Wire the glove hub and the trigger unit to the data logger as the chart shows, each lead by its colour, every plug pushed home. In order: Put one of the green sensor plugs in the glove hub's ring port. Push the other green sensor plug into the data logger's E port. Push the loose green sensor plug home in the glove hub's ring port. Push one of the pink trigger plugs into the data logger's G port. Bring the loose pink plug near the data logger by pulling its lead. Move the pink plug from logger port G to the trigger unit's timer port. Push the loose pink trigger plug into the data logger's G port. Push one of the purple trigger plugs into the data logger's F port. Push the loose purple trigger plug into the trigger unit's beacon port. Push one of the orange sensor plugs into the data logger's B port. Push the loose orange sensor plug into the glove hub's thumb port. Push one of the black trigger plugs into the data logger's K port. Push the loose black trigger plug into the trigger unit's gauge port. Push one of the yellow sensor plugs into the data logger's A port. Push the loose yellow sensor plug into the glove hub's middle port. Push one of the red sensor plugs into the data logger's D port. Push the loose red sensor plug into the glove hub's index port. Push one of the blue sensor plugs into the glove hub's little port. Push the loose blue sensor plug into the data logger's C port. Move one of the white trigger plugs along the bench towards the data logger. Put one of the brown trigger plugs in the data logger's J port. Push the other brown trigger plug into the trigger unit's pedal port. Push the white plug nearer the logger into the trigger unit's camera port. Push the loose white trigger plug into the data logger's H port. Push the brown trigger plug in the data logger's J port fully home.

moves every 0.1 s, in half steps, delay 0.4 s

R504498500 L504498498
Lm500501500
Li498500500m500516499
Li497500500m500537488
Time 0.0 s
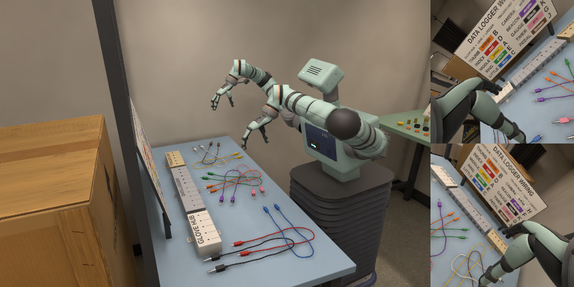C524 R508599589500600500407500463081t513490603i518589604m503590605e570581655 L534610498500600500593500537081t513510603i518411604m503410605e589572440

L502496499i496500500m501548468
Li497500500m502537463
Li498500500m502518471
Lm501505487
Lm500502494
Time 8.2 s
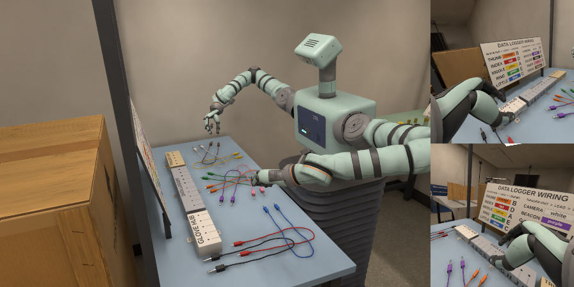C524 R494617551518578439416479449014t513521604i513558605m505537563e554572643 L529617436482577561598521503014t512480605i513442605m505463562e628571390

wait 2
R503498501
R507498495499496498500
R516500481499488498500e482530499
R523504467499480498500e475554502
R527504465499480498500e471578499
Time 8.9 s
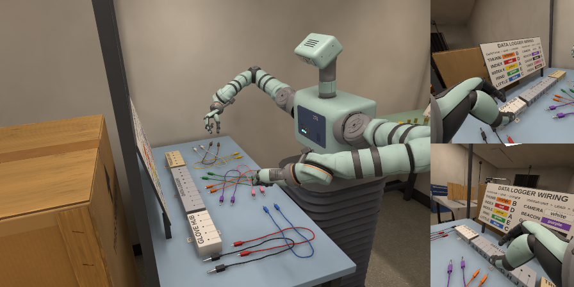C524 R495616551518578439416479449014t513521604i513558605m505537563e554572643 L529616436482577561598521503014t512480605i513442605m505463562e628571391

R521502472500484500500e478596498
R507500491e488606498
R492498512499506503500e503608497
R481498532499518503500e519600499
R476502540501522502500e523582497
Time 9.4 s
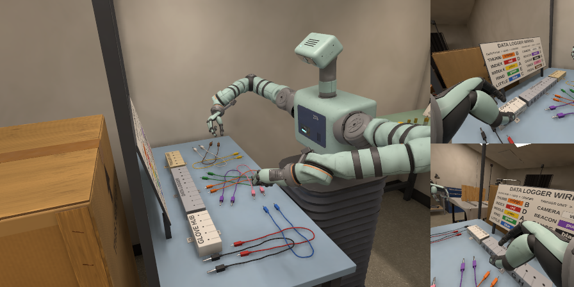C524 R500618544528577443425480437014t513521604i513558605m505537563e548588643 L529616436482577561598521503014t512480605i513442605m505463562e628571391

R480502534500518500500e518554497
R491500519500510500500e510528498
Re502508499
hold
hold
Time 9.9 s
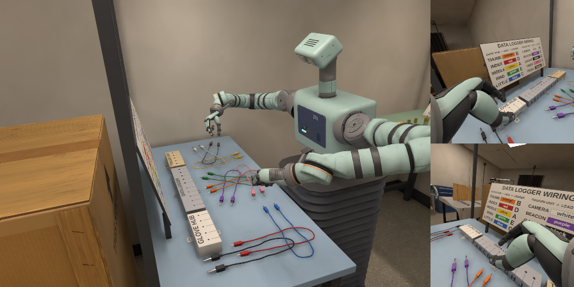C524 R495618551519577439417479448014t513521604i513558605m505537563e552611643 L529616436482577561598521503014t512480605i513442605m505463562e628571391

hold
Re496524491
Re492564471
Re489590453
Re488592440
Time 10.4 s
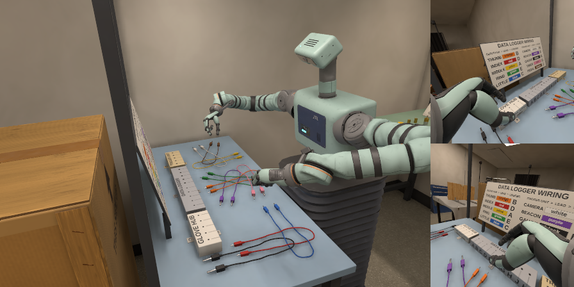C524 R494618552518577439416479449014t513521604i513558605m505537563e553612643 L529616436482577561598521503014t512480605i513442605m505463562e628571391

Re484586431
Re483578423
Re483568416
Re481558413
R503498501e481548411
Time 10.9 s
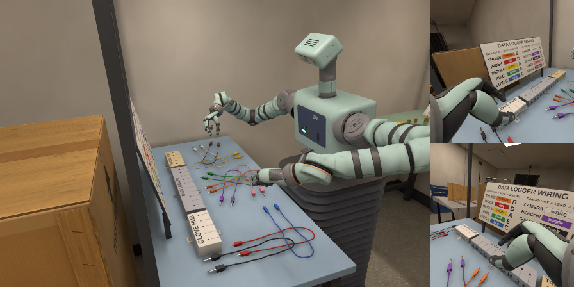C524 R494618552518577439417479449014t513521604i513558605m505537563e550634629 L529616436482577561598521503014t512480605i513442605m505463562e628571391

Re484530435
hold
hold
hold
B498497500
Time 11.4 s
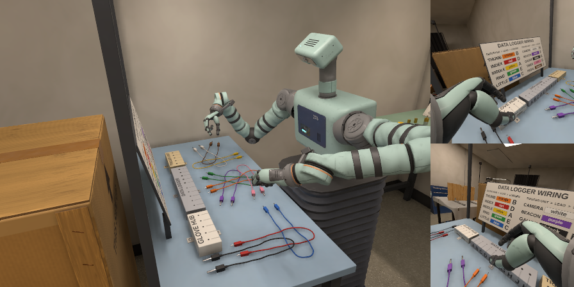C524 R494618552518577439416479449014t513521604i513558605m505537563e546649607 L529616436482577561598521503014t512480605i513442605m505463562e628571391

B494490500
B488480500
B482471500
B476463500
B472455499
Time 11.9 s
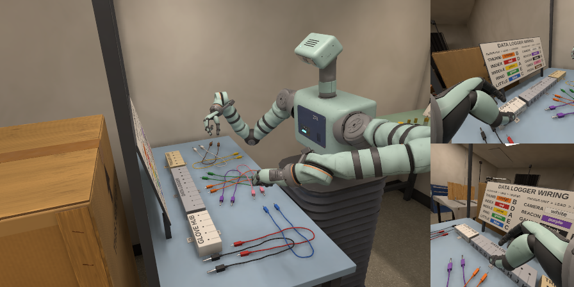C524 R495618553518578440417480449014t513521604i513558605m505537563e546649609 L529617437482577562598521503014t512480605i513442605m505463562e629571393

B469450499
B467447500
B466446500
B467447499
B468450499
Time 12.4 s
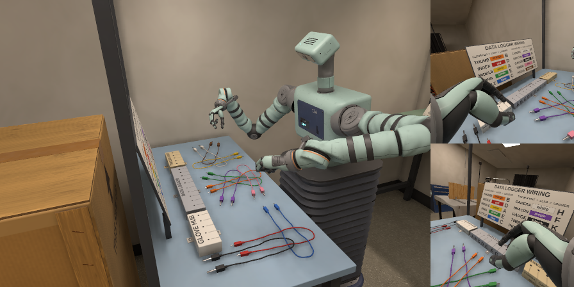C524 R502618579518577439417479449014t513521604i513558605m505537563e554649635 L537616463482577561598521503014t512480605i513442605m505463562e636571418

B471454500
B475460500
B480468500
B486477500
B492487500
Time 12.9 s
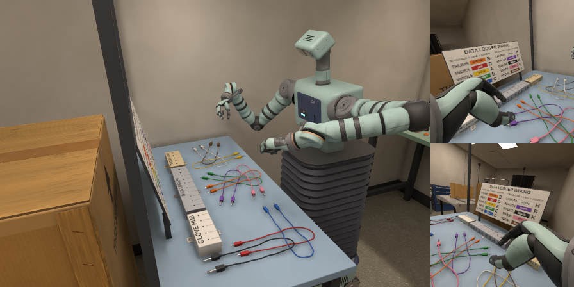C524 R511618612518577439416479449014t513521604i513558605m505537563e562649667 L546616496482577561598521502014t512480605i513442605m505463562e645571450

hold
hold
hold
hold
hold
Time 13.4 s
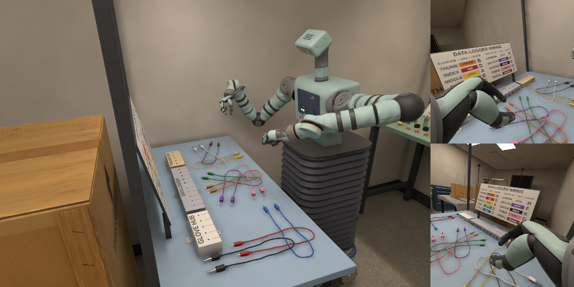C524 R515618624518577439416479449014t513521604i513558605m505537563e566649679 L549616508482577561598521502014t512480605i513442605m505463562e648571462

hold
hold
hold
L494506507502496499500
L485514517501492497500
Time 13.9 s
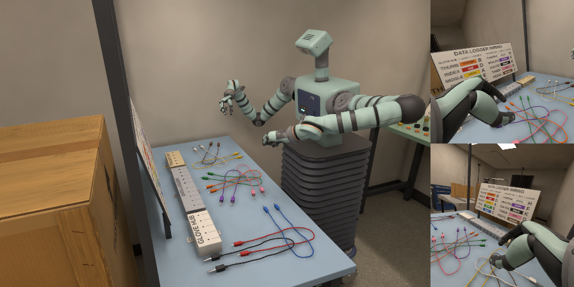C524 R515618624518577439416479449014t513521604i513558605m505537563e566649679 L549616508482577561598521502014t512480605i513442605m505463562e648571462

L476520527501486497500
L471526536503484497500
L467530542505482496500
Re500500500 L460540549505476496500e440576490
L450546553507470497500
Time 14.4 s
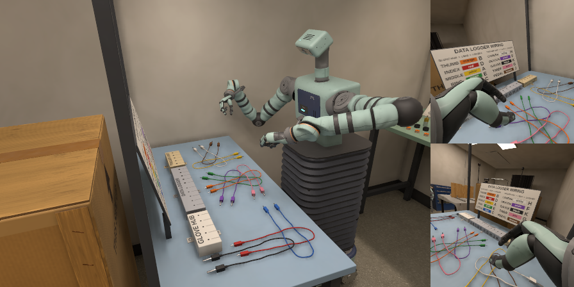C524 R514618623518577439416479449014t513521604i513558605m505537563e566649679 L545620511480577561598519509015t512480605i513442605m505463562e644574461

L440550555510462498500
L435556562510456498500
L430560568512452497500
L431562569512450497500
L434560566512452497500e413620594
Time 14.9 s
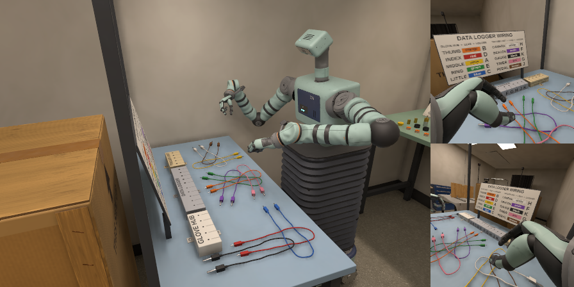C524 R514618623518577439416479449014t513521604i513558605m505537563e566649679 L532632524468574560593513533015t512480605i513442605m505463562e626596460

L439558562511456500500e427598601
L444554558509462501500e440578601
L449550554507468501500e452566600
L454546547507474501500e470564601
L460540540504478500500e487560599
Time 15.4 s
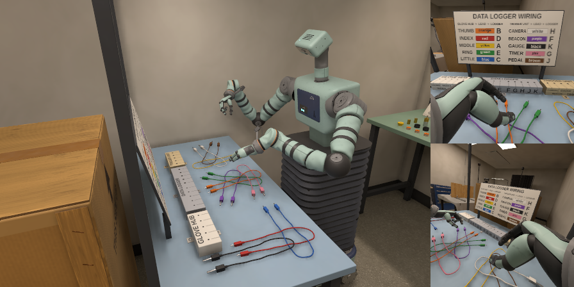C524 R514618623518577439416479449014t513521604i513558605m505537563e566649679 L512649542446568550571505570015t512480605i513442605m505463562e601630481

L471530529503484501500e493540578
L483520518503490501500
L494512507502494499500
hold
hold
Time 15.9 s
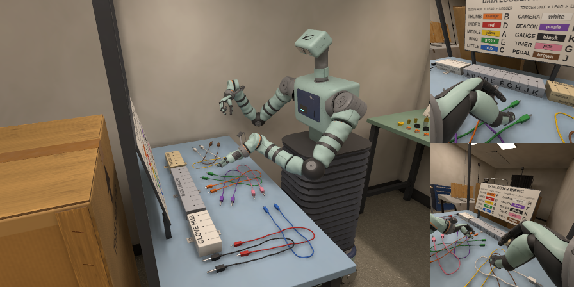C524 R514618624518577439416479449014t513521604i513558605m505537563e566649679 L499660554435564540553501585015t512480605i513442605m505463562e594645506

L502498499
hold
hold
hold
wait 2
L503496497
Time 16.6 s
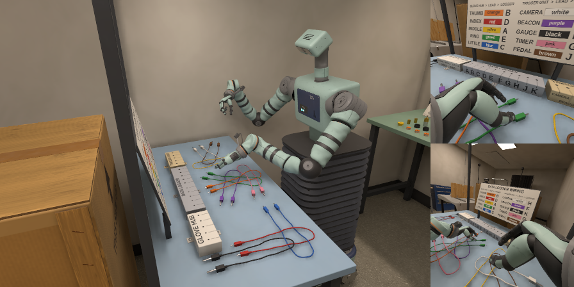C524 R514618624518577439416479449014t513521604i513558605m505537563e566649679 L498662555434564539551500586015t512480605i513442605m505463562e593646509

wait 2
L501498497
L496504502
L488510507500498500500
L477522512e490506534
L470532517500496500500e488508544
L475534517
